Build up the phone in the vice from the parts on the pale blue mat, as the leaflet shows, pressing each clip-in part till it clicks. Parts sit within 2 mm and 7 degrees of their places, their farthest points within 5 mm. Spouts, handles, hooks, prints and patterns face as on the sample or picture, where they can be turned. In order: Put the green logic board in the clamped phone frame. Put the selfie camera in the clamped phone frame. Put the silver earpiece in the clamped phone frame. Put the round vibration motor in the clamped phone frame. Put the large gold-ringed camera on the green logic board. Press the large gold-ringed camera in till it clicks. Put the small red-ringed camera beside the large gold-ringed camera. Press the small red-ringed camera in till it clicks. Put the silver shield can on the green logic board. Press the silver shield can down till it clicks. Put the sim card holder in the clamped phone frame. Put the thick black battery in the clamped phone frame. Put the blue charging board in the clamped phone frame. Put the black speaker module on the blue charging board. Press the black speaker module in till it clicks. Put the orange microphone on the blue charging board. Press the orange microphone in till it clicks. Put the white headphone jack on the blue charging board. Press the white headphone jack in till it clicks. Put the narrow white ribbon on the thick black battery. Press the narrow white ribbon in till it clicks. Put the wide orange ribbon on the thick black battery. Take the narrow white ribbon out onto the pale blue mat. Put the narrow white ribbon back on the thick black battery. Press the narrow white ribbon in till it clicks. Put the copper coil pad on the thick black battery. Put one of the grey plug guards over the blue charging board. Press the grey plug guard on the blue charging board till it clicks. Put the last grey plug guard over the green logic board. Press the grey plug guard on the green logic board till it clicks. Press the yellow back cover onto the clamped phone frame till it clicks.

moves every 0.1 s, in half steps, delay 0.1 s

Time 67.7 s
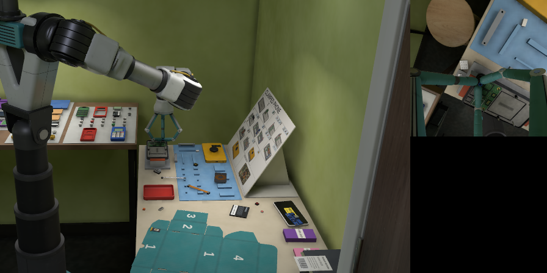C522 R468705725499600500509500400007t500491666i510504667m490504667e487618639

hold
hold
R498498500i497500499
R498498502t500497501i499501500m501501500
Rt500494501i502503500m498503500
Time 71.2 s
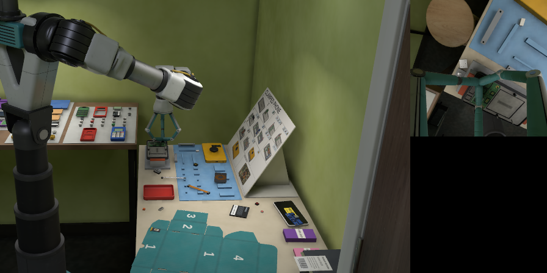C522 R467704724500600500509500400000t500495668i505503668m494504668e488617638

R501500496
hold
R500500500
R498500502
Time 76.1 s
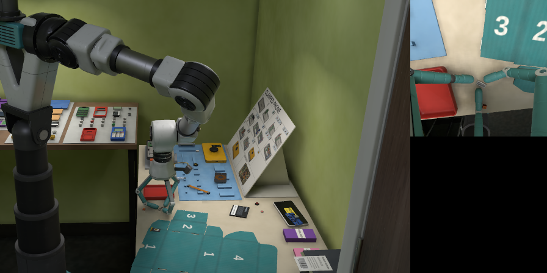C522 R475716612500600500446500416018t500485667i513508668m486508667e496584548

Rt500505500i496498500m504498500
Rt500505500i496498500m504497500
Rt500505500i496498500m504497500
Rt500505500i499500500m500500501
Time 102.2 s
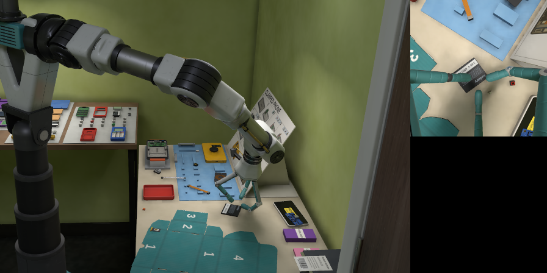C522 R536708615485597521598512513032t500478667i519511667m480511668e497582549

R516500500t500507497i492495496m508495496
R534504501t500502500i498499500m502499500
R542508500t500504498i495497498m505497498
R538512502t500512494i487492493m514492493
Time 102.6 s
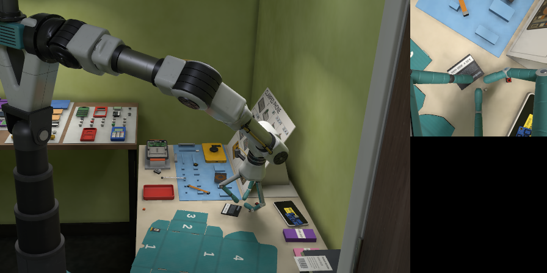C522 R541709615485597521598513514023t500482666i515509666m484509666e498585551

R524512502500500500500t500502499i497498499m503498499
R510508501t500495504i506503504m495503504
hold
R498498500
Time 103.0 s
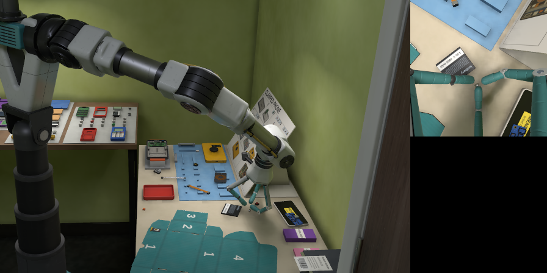C522 R545711615484597521598513514022t500482667i515508667m486508667e498588554

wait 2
R496502499
R496506499
R494510501
R493508503
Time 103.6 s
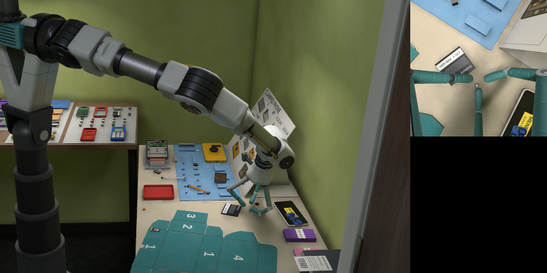C522 R545712615484597521598513514024t500482668i516509667m484509668e499589554

R489500504
R487494506
R485490506
R487490506
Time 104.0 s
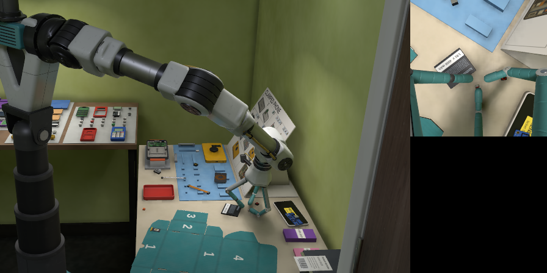C522 R543713616485597521598513514024t500482668i516509667m484509668e498588554

R491492505
hold
hold
hold
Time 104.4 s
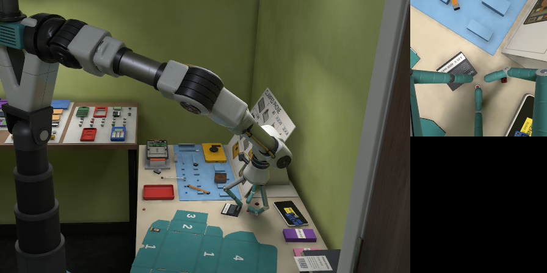C522 R542712616485597521598513514024t500482668i516509667m484509668e498588553

R498494500
R500490498
R501480496
R501472496
R500472498
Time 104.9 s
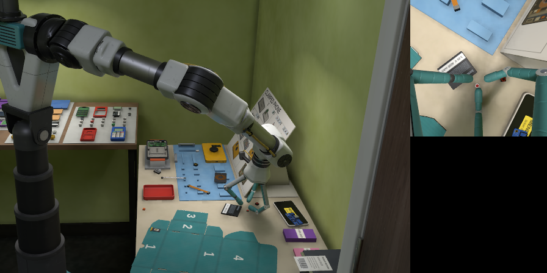C522 R543710616485597521598513514024t500482668i516509667m484509668e498587553

R500476498
hold
hold
hold
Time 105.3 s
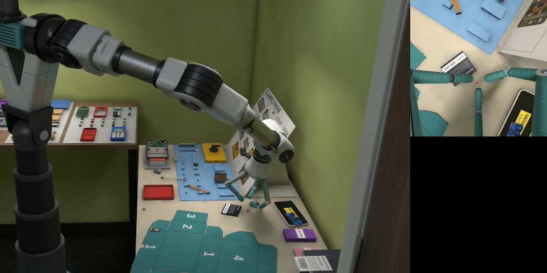C522 R543707616485597521598513514024t500482668i516509667m484509668e498585552

R499500494t500497500i502501500m497502500
R501502490t500495500i504503500m495503500
R502506486494504497500
R501506490489508492500
R499506496482512487500i501500500
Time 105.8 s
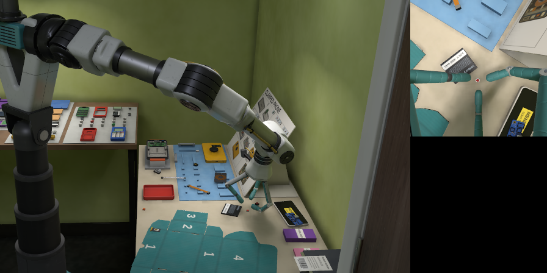C522 R544709613487597518599512511034t500477668i520512667m480512668e498585552

R496504497474516482500
R494506501472516482500
R496506501474516484500
R498510502483510489500
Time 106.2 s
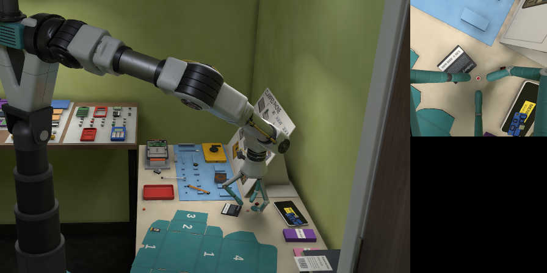C522 R545711612498600504600502501034t500477668i520511668m480512668e499586553

R500510500
R496508497
hold
hold
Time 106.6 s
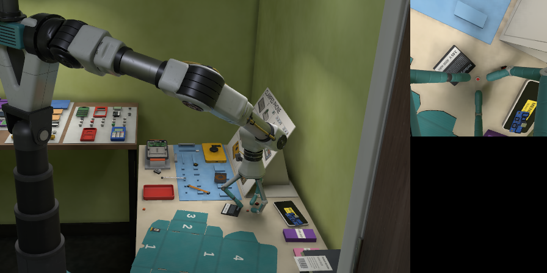C522 R545712612500600501600500498034t500477668i520511668m480512668e499587555

hold
R498500500t500503500i497499500m503499500
R498504500t500505500i496498500m505497500e504504511
R500510500t500505500i496498500
R500512502t500505500i496497500m504497500
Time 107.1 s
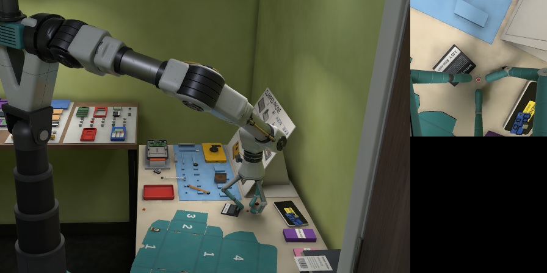C522 R545714612500600501600500499025t500481668i517510667m484509668e500587556

R498512502t500503498i496498498m504498498
R496508499t500510495i489493494m511493494
Rt500502499i498499499m502499499
R498500500t500498502i502501502m497502502
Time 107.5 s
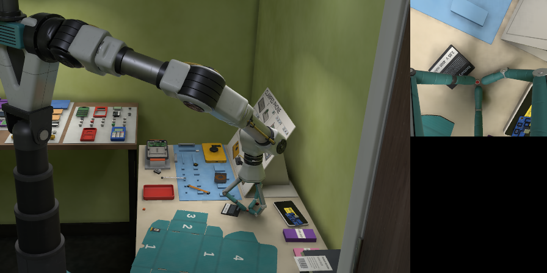C522 R545716612500600500600500499007t500489664i508505664m492504664e500588557

Ri505503504
Rt500498502
Rt500498502
R496498501t500501502i498499501m502499501
R496498501t500504501i496498500m504498500
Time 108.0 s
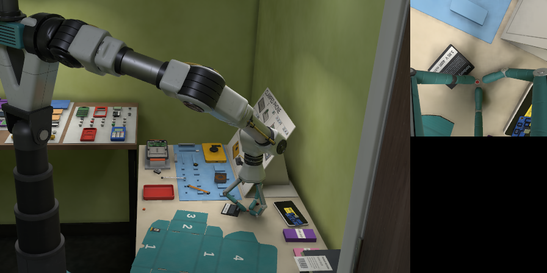C522 R545716612500600501600500498016t500486667i513507668m487508667e500588557

R496496499i495498500
R498498500t500504501i495497500m504497500
Rt500504500i496497500m504497500
Rt500501500i499499500m500500501
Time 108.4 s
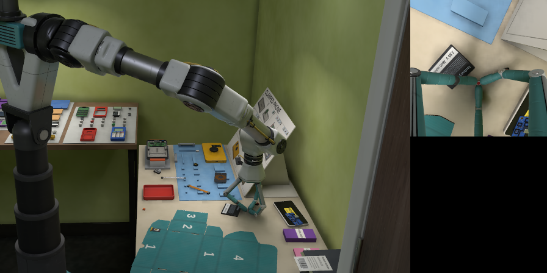C522 R545716612500600501600500499005t500492668i508504668m491505668e500588557

Rt500501499i497499498m502499498
Rt500502498i496498497m504498497
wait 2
Rm503498499
hold
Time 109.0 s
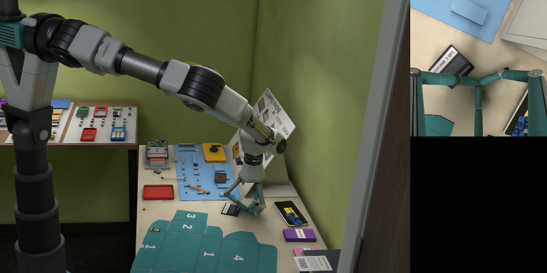C522 R545716612500600501600500499004t500492666i507504667m492505667e500588557

hold
R496488499
R494474497
R488458486
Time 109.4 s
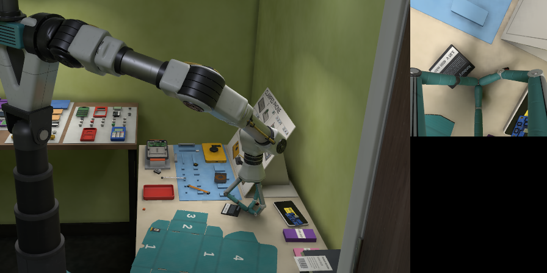C522 R545714612500600501600500499004t500492666i506504667m492504667e500587556

R475450476
R448458484
R420472506500502500500
R405484542t500502499i498499499
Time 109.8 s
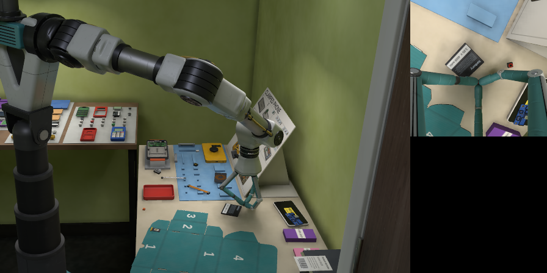C522 R538707610500600501600500498004t500492666i506504667m492504667e497581550

R404488575500504502500
R409488595500504502500
R415488605500504502500i498498499
R419488607500504502500
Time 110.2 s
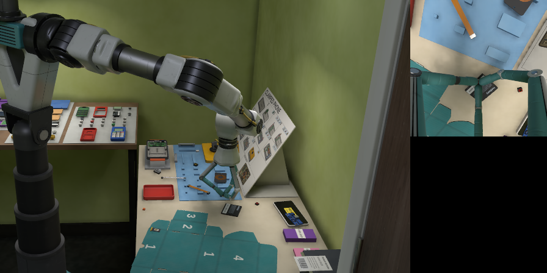C522 R522706625500600501600500496004t500492666i506504667m492504667e499583553

R421486609500504500500
R423484610500504500500e522536568
R423486610500504500500
R425484610500504500500
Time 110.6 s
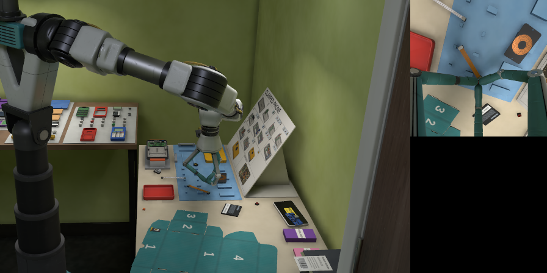C522 R508704645500600501600500493004t500492666i506504667m492504667e503590565

R425486610500504500500
R425486610500504500500
R425486610500504500500
R425486608500504500500
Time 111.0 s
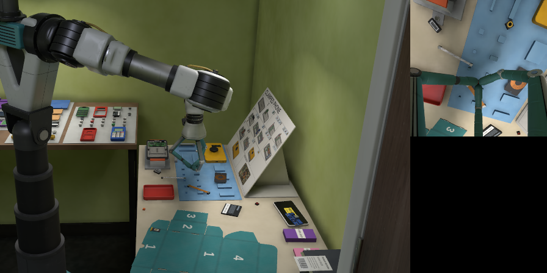C522 R495702665500600500600500491004t500492666i506504667m492504667e505598582

R425484610500504500500
R425484610500504500500
R425486610500504498500
R425486610500504498500
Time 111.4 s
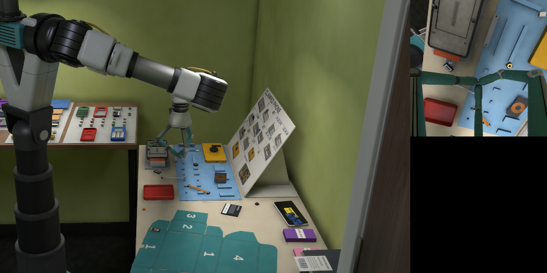C522 R482699685500600500599500488004t500492666i506504667m492504667e504605602

R423486608502504498500e479516612
R425486608502504500500e473514611
R425484608500504500500
R425488608500504500500
